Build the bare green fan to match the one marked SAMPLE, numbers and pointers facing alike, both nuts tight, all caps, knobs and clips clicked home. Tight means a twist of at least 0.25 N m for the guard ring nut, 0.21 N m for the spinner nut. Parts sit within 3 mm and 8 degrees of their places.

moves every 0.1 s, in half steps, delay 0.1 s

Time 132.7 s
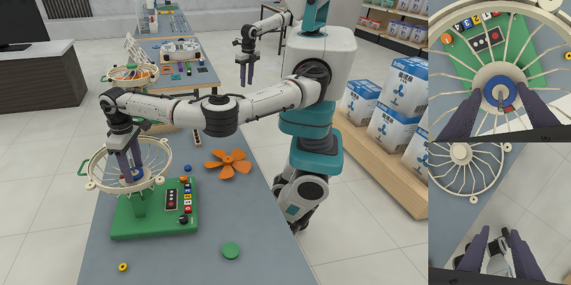C536 R537638569500600500580500560038e600562610 L428643404500600500485500401067e499574379

hold
hold
hold
L500500500500450500500
L500500500500402500500e501496502
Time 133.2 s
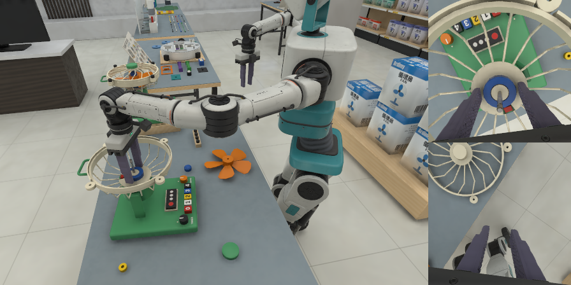C536 R537638569500600500580500560038e600562610 L428643404500600500485500401067e499574378

L500500500500386500500
L500500500500386500500
L500500500500386500500e500494503
L500500500500384500500
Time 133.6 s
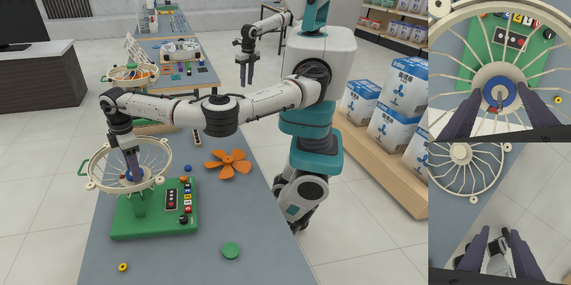C536 R537638569500600500580500560038e600562610 L428643404500600500560500420067e499574378

L498498501500384500500
L500502500500384500500
L500502500500386500500
L500500500500386500500e500494503
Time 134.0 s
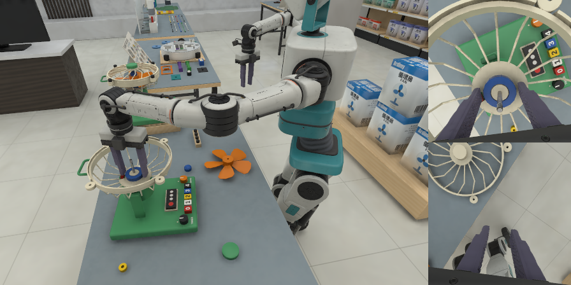C536 R537638569500600500580500560038e600562610 L428643404500600500600500507067e499574378

L500498500500384500500
L500498500500392500460
L500502500502434499460
L500502500502478499460
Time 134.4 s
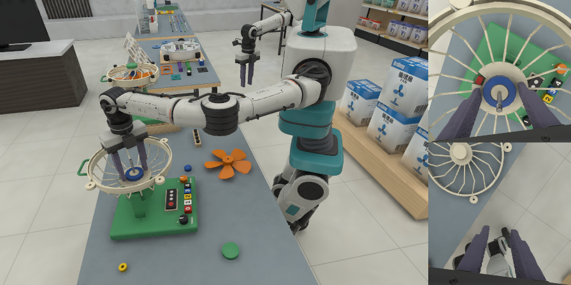C536 R537638569500600500580500560038e600562610 L428643404500600500564500577067e499574379

hold
hold
L500498500500500500490
L500498500500500500490
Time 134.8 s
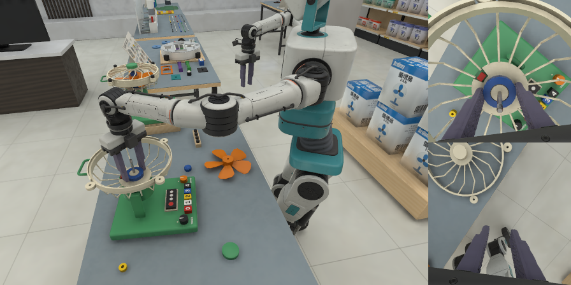C536 R537638569500600500580500560038e600562610 L428643404500600500561500579057e499574379

L500498500500500500490
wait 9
L500496500500548500500
L500498500500594500500
L500498500500610500500e503496500
L500498500500612500500
